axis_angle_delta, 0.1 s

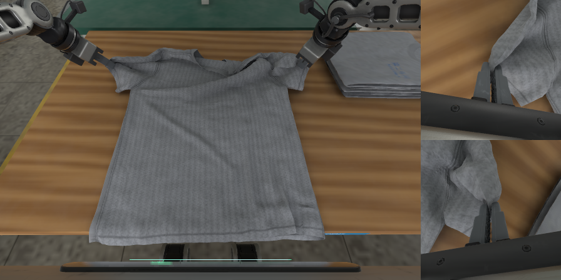R 624 -276 71, 43 -3 -90, 65 -68 33, 5. L 647 314 50, 41 -33 -85, -63 -78 0, 4. Base. Head 0 57. Camera 110 0 441, 54 0 -84, 0 -100 0

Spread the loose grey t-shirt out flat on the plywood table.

right position: 1.4 -1.5 -0.8; rotation: -0.52 -0.35 0.78 5.8; gripper: 0.6
left position: 0.4 0.5 -0.2; rotation: -0.58 -0.73 0.37 1.4; gripper: 0.1
head: 0.0 -0.1
